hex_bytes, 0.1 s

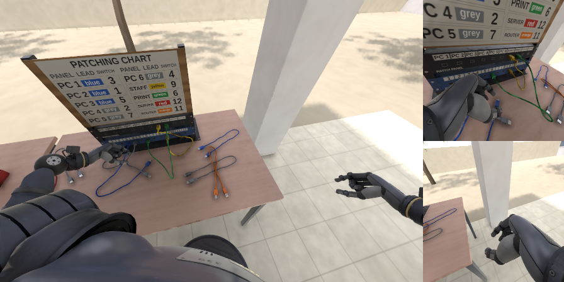R 444 470 196, -58 77 29, 45 0 90, 17, tips 15 25 124, 15 69 126, 6 43 74, -10 40 66, -22 39 60. L -379 529 350, 69 73 5, 8 0 -100, 17, tips 15 -24 125, 15 -69 126, 7 -43 74, -10 -40 66, -22 -39 60. Base. Head 18 50. Camera 1462, 0 76 65, 100 0 0

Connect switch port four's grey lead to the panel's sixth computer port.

800800800800800800D3E8008008008008008008008008008008008008008008007D481085175E8048ACD3D800800800800800800800800800800800800800800800800800800800800
